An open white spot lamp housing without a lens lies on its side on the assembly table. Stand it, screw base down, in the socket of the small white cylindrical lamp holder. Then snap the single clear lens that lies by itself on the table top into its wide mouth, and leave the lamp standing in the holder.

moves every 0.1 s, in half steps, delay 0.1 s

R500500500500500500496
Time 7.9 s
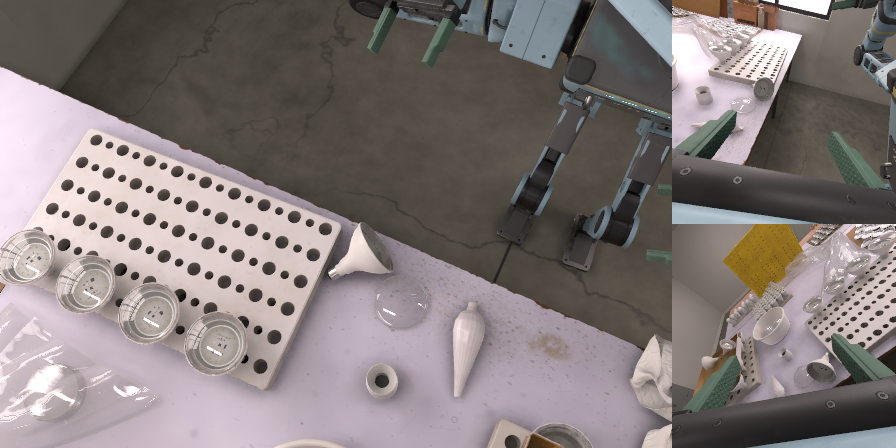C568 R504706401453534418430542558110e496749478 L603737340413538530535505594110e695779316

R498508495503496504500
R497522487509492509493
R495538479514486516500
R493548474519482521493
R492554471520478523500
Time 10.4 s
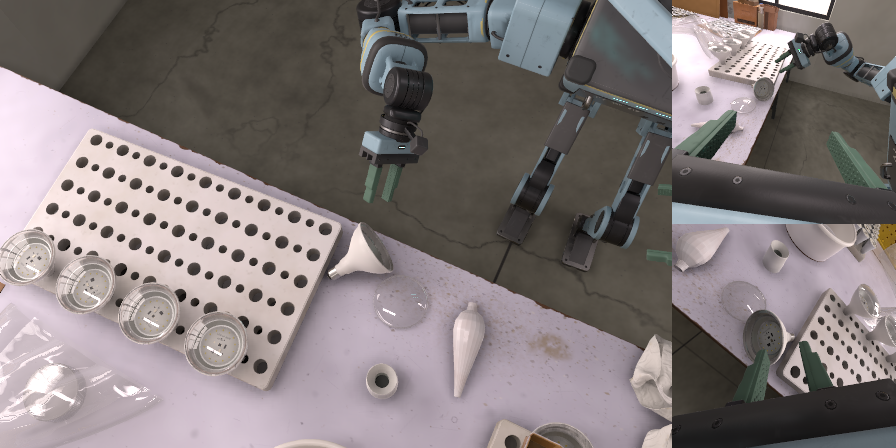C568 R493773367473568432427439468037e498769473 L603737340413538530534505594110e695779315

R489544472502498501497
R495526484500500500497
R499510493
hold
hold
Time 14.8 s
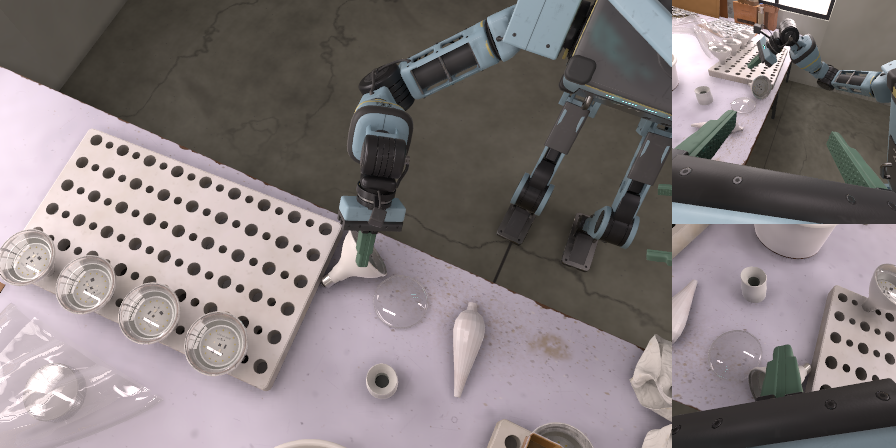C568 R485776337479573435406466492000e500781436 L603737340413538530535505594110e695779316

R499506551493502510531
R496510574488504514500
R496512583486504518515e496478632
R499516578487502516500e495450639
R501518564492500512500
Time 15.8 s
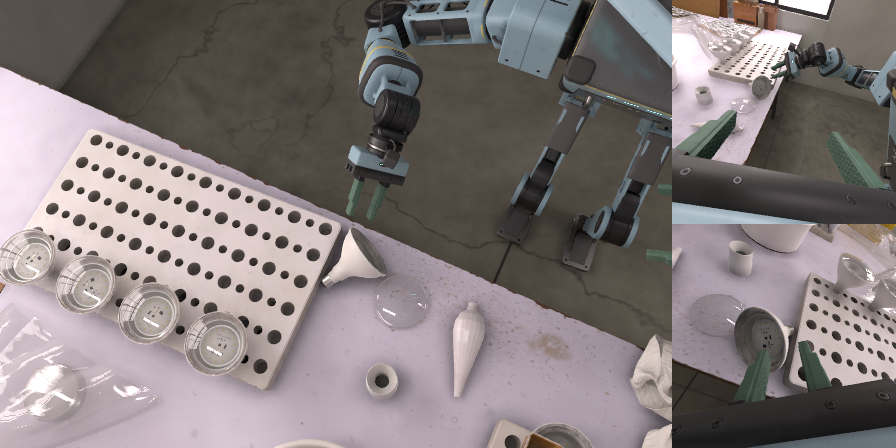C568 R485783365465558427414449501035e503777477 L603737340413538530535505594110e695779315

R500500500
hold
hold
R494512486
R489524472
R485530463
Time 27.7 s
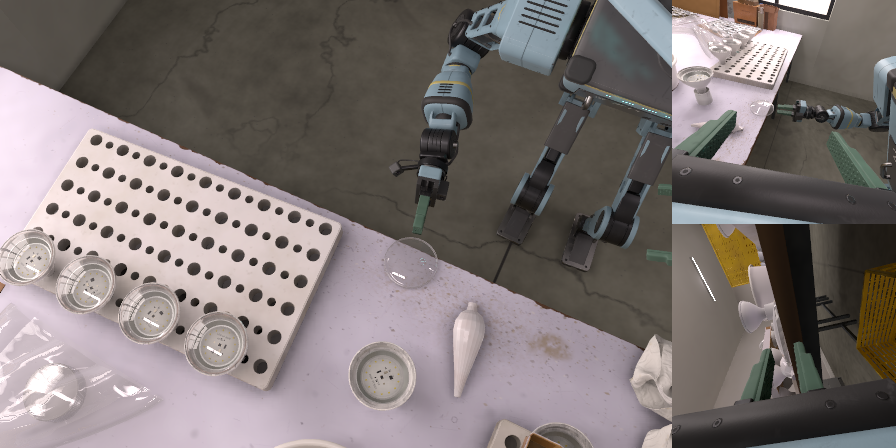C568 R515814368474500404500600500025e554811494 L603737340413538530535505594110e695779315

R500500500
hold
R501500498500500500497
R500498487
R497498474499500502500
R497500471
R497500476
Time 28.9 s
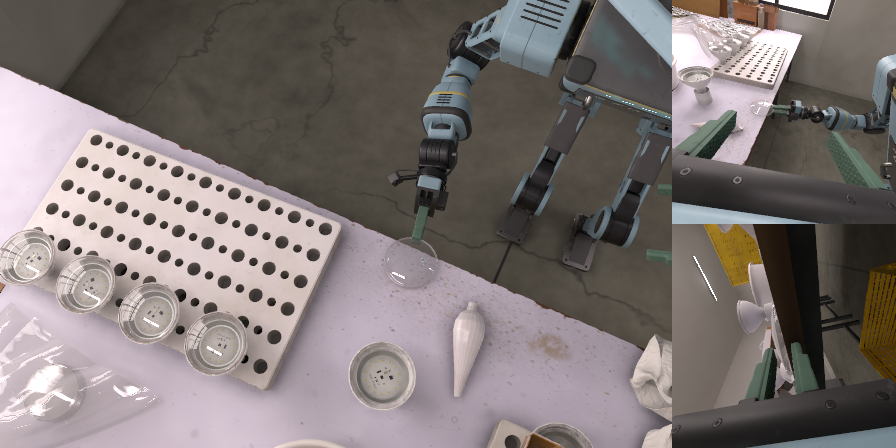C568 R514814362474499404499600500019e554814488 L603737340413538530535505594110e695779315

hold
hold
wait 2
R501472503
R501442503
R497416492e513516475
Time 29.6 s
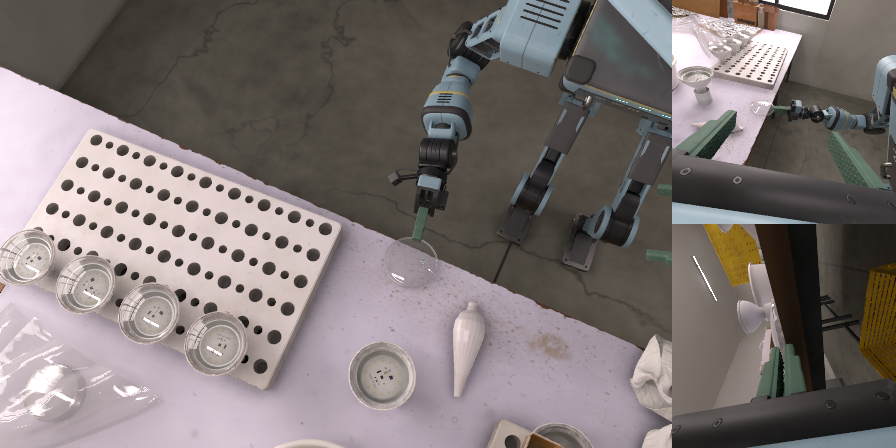C568 R514812362474499404499600500004e555815488 L603737340413538530535505594110e695779315

R493402478501498498500
R487402460
R483408442501496498500e462530398
R480412429e443518388
R479418427503496499500e435504386
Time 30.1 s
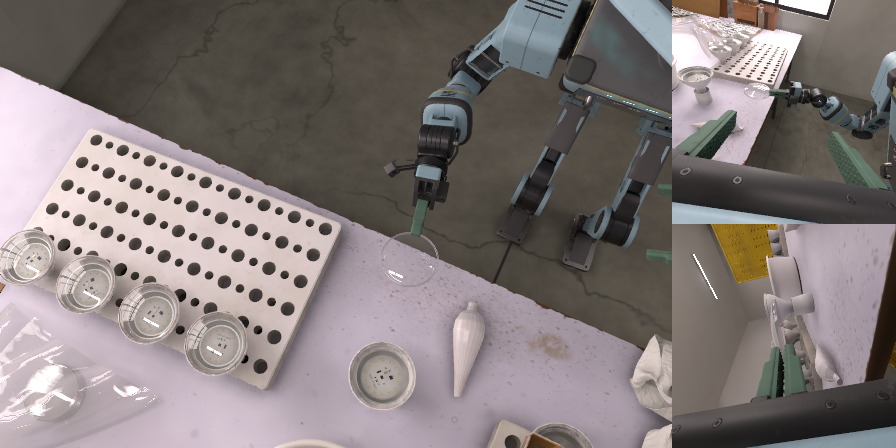C568 R512788354476501403500600501004e552821472 L603737340412538530534505594110e695779316

R476428420503496499500e436492382
R474444410503494499500e439480386
R471462402503494499500e448472395
R469478397503496499500e458468402
R470492395503496499500
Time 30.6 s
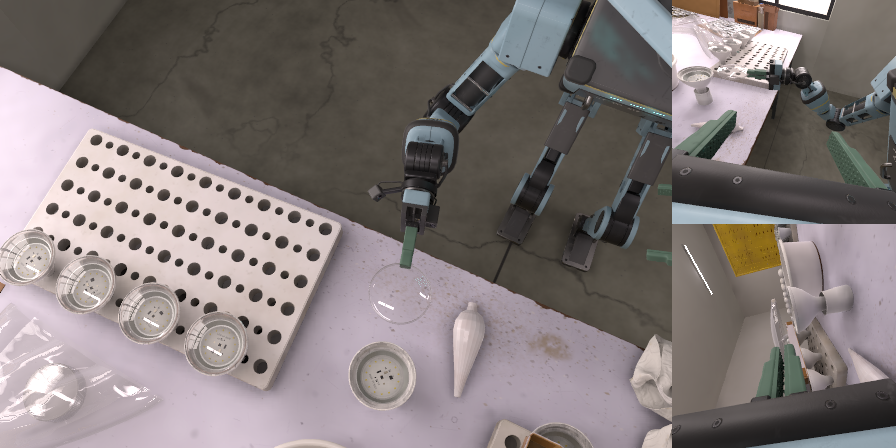C568 R505771332480504402501600503004e536818441 L603737340412538530534505594110e695779315

R471502393503494499500
R472506401503494499500
R476508416503496499500
R483506437
R488506458502498501500
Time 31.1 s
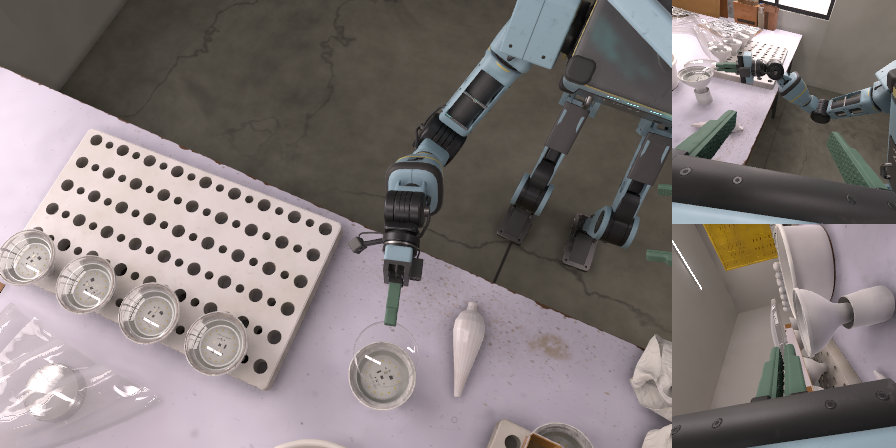C568 R497770305484506401501600506004e529809420 L603737340413538530534505594110e695779315

R494506477
hold
hold
hold
hold
R500502500503500499500
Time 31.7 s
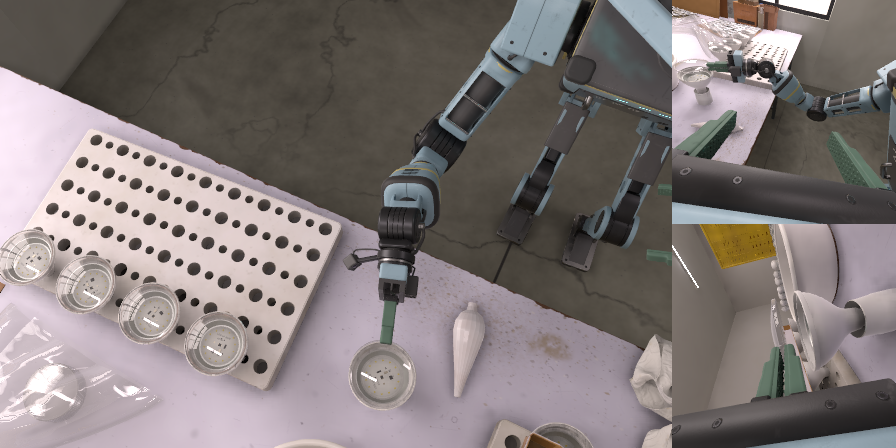C568 R496770299485507401501600507004e528806415 L603737340412538530534505594110e695779315

R499506502505500498500e492494503
R499508502507500499500
R500508500507500499500
R500508500507500499500
R500506500507500499500
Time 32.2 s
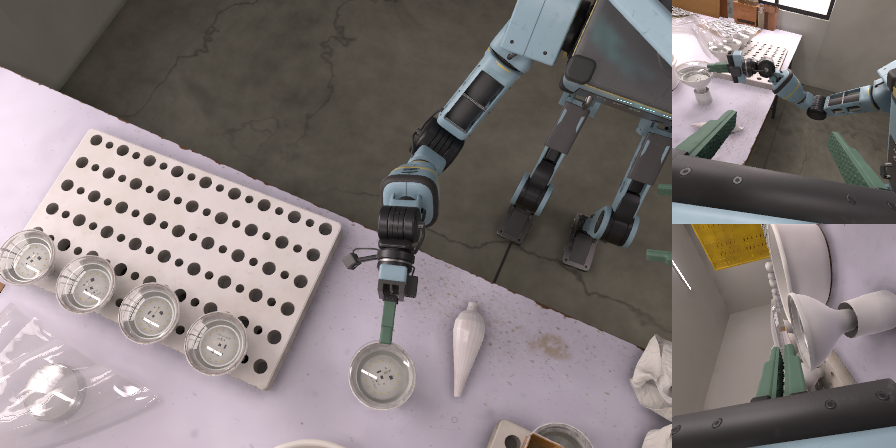C568 R495772299485512402502599512004e527805416 L603737340413538530535505594110e695779316

R500506500507498499500
R500506500505500498500
R500506500504500497500
R500502500503500499510
R500500500500500500509
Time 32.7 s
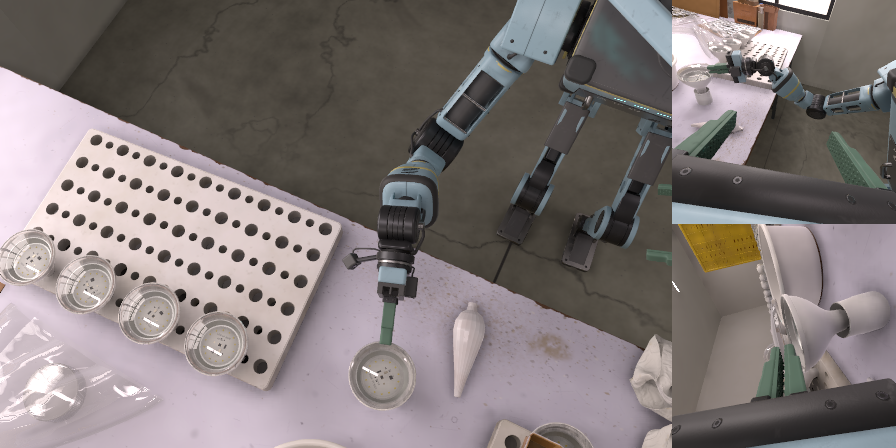C568 R496774299486518403503598517004e526804415 L603737340413538530535505594110e695779316

R500500500
hold
R500500500502500501500
R500500500507500499500
R499498497515500497500
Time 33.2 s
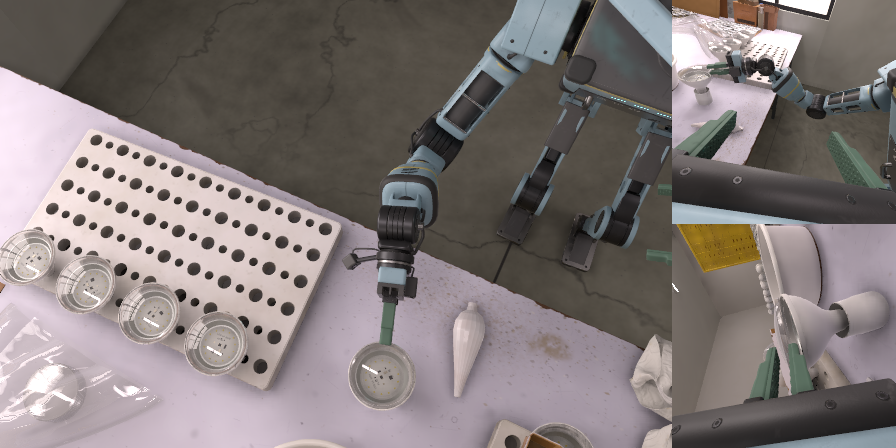C568 R495774299486518403503598518013e526804415 L603737340413538530535505594110e695779316

R500498496525500495500
R500500496531500496503
R500500496534500495500
R499500497534500495504
R499500497531500496500
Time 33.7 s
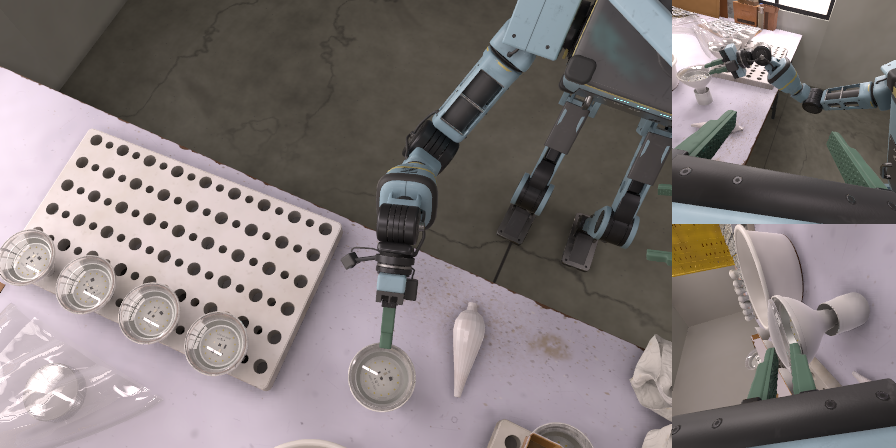C568 R495774298487540409507592540016e522796408 L603737340412538530535505594110e695779316

R499500497529500497500
R500500496524500497500
R501500498517500497503
R500502504512500499500
R502502510507500499500
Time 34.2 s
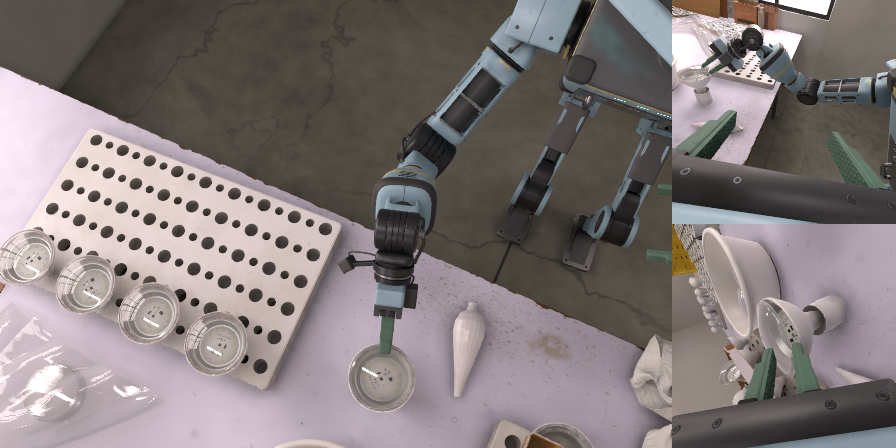C568 R495774297488561422509579560021e519786401 L603737340413538530535505594110e695779316

R502502514
R502502514503500499500
R502502510
hold
hold
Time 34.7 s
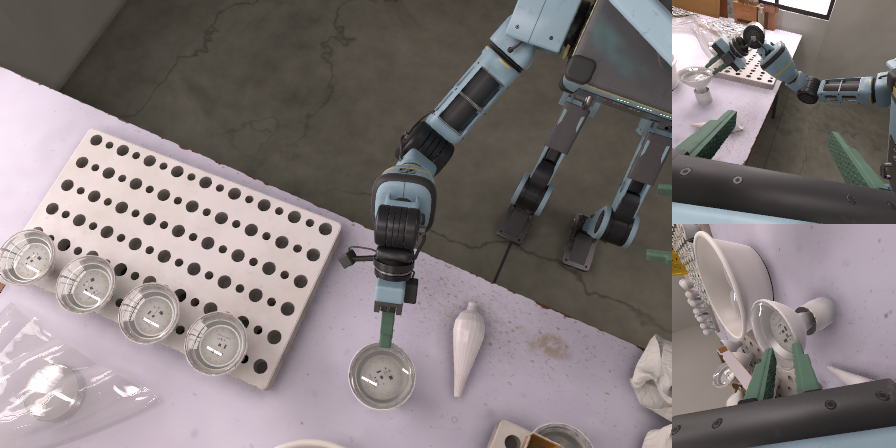C568 R496774300489564424510577564021e518785402 L603737340413538530535505594110e695779316

hold
hold
hold
hold
hold
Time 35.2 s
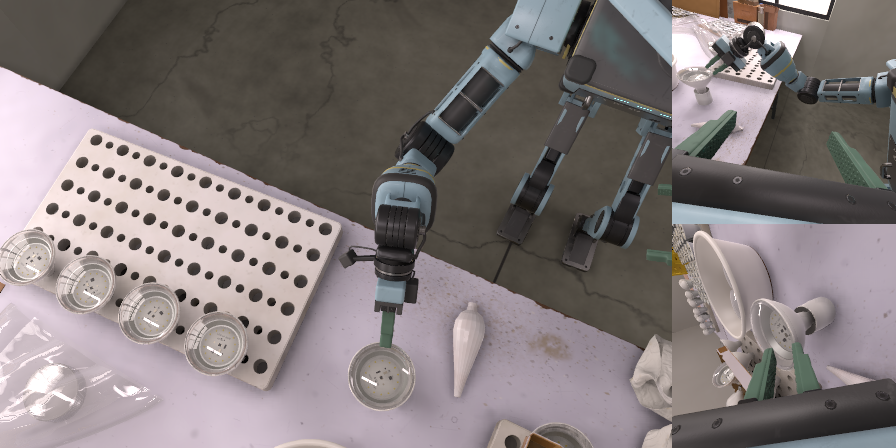C568 R496774300489564424510577564021e518785402 L603737340413538530535505594110e695779316

hold
hold
R497482492500498500500
R496468482500498500496
R493476461
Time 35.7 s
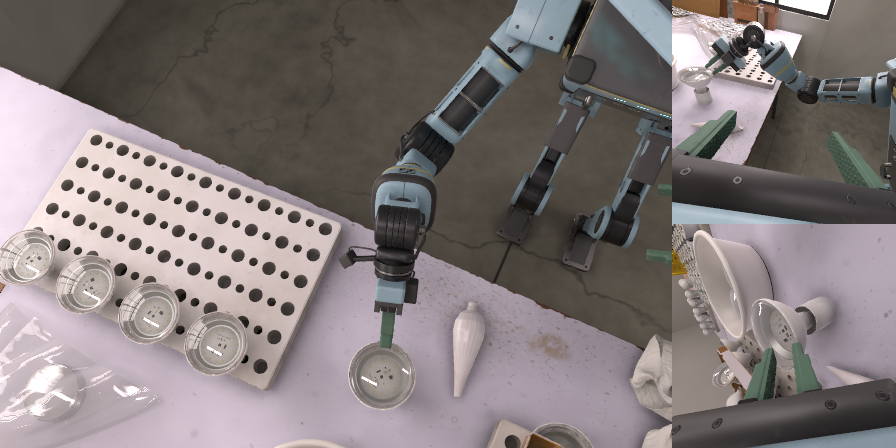C568 R495773300489564424510577564021e518784401 L603737340413538530535505594110e695779316

R492494444500500500492
R491504442
R492506453500500500493
R496508469
R497510483
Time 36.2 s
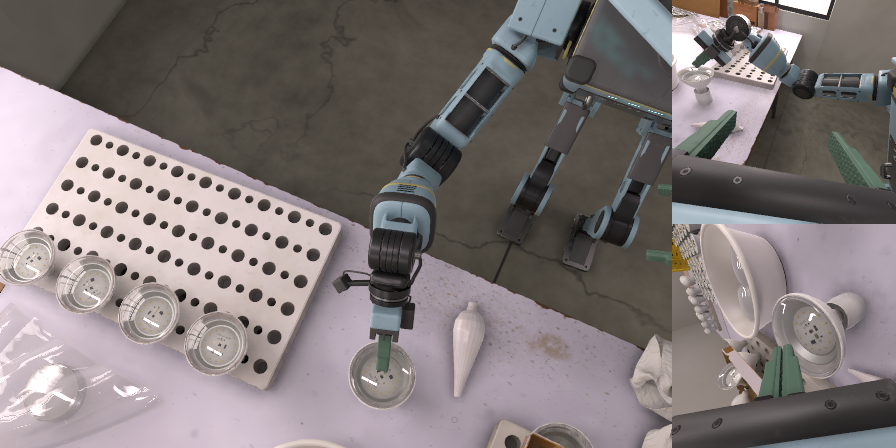C568 R493771287490565424509576564000e521775392 L603737340413538530535505594110e695779316

R499514493
R499516497
R500516500
R500516500
R500522500500500500500
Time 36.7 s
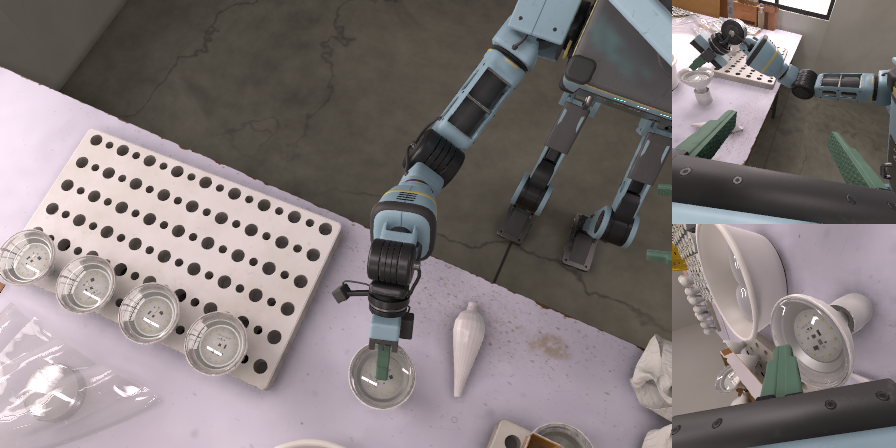C568 R493774285489564424509577563000e522775391 L603737340412538530535505594110e695779316

R500530500
R497540501
R497548501
R498552499
R498556499
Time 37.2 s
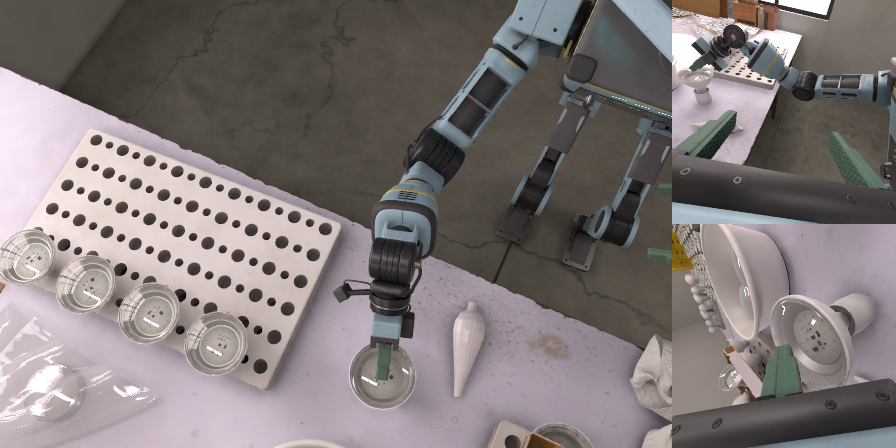C568 R493775285489561422508579560000e522777392 L603737340412538530535505594110e695779316

R498556499
hold
hold
R497534501
R499514502
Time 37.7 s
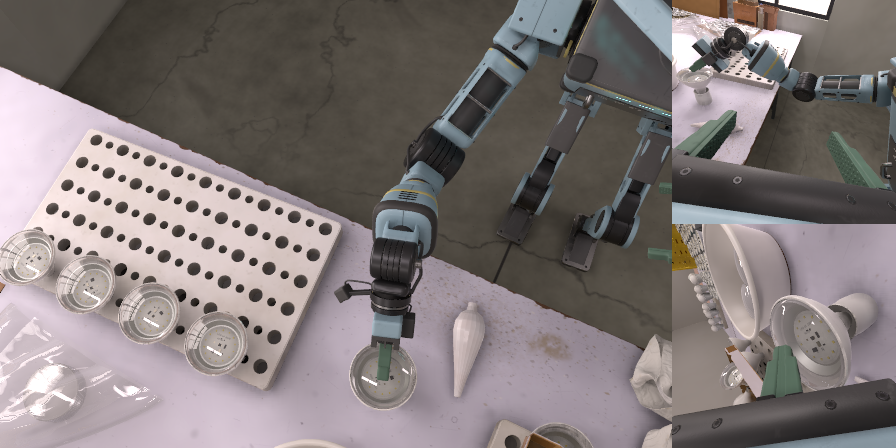C568 R494775285489560421508580559000e522778393 L604737340412538530535505594110e695779316

R500486500
R501460503
R504434522
R507430548
R508444572498500499500e480518530
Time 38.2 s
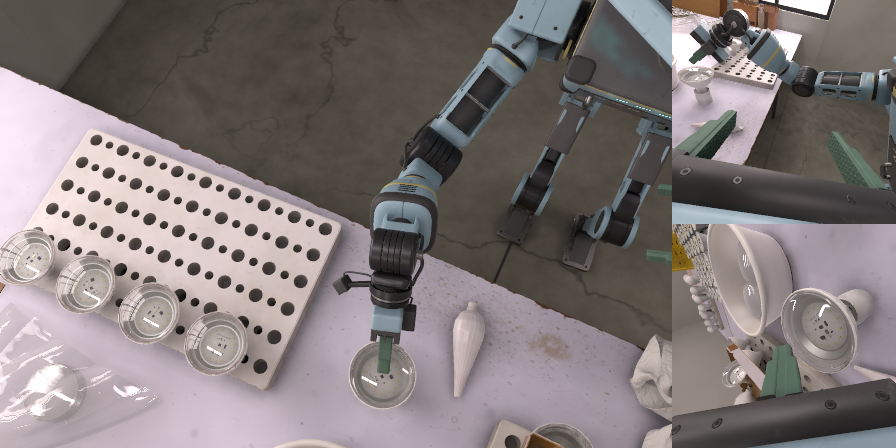C568 R494765288489564424509577563000e520773391 L603737340412538530535505594110e695779316

R511460584496500500517
R512468582493500501500
R510470573490500502540
R506478555491500500540
R503486538493500501540
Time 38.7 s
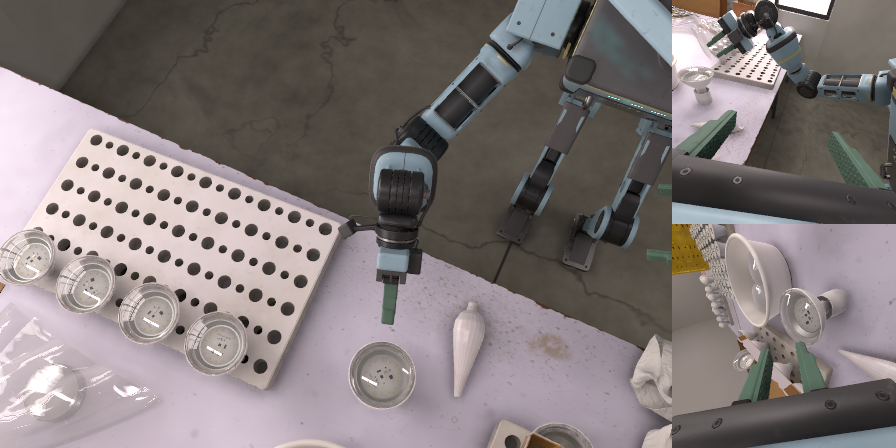C568 R497755308488559420508581558036e515780401 L603737340412538530535505594110e695779315

R503494517497500501526
R502498505
hold
hold
hold
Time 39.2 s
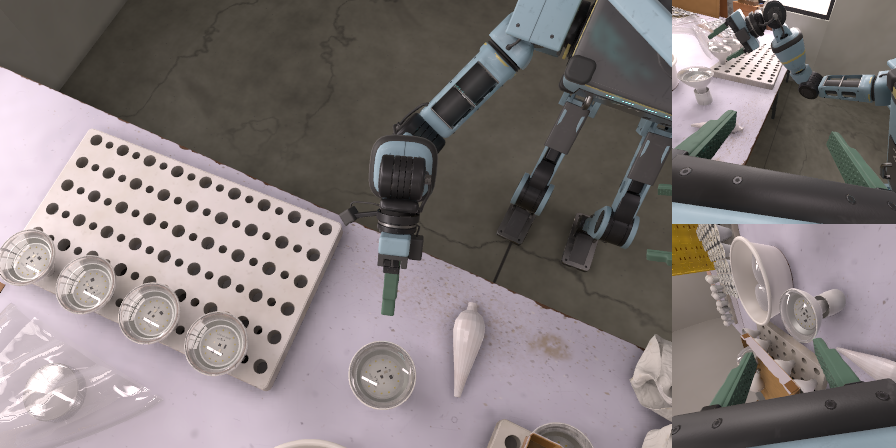C568 R497753312488557419508582557069e514782405 L603737340413538530535505594110e695779315

hold
hold
hold
hold
hold
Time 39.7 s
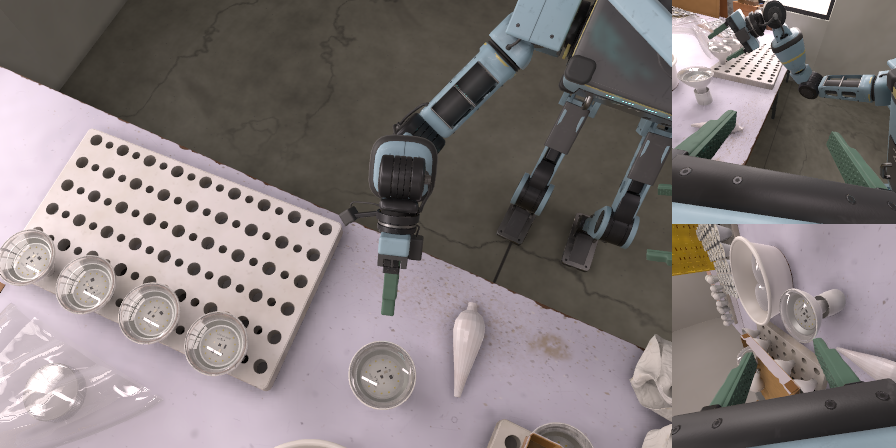C568 R497753312488557419508582557069e514782405 L603737340413538530535505594110e695779315

done
